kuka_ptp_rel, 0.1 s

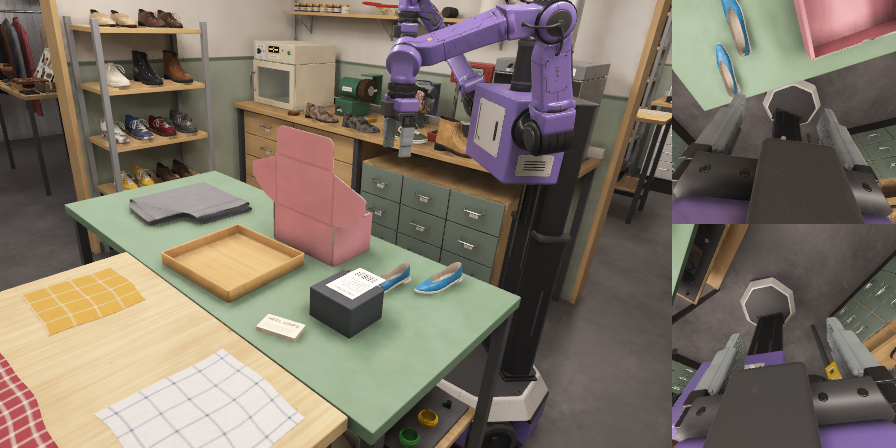R joints 156 47 68 100 15 -144 110, 368 -210 473, 0 0 -100, 0 -100 0, 94. L joints 169 9 0 101 14 -81 38, 477 286 315, 0 0 -100, 23 -97 0, 85. Torso joints 781. Base. Camera 730 1412 607, -9 -91 -41, -100 8 5

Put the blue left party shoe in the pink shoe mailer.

R: PTP_REL {A1 0.02, A2 -0.13, A3 0.04, A4 0.01, A5 0.02, A6 0.07, A7 0.05}
L: PTP_REL {A1 -0.10, A2 -2.74, A3 -3.81, A4 3.33, A5 2.27, A6 4.22, A7 -4.81}
